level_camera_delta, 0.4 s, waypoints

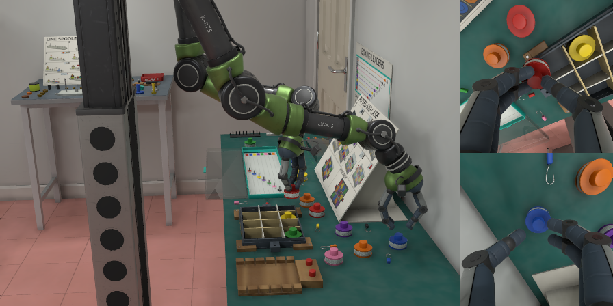R 409 653 1377, 0 100 0, -97 0 23, 28, tips 0 -23 145, 12 22 147, -12 22 146. L 158 632 1596, 0 100 1, -61 1 -79, 9, tips 0 14 145, 12 -11 147, -12 -13 147. Base. Camera 721, -1 32 95, 100 3 0

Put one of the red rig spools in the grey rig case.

R500500500500500500501t500499501i500500500m500500500 L481505468499512500491t500487495i500511496m500513495 B500500500
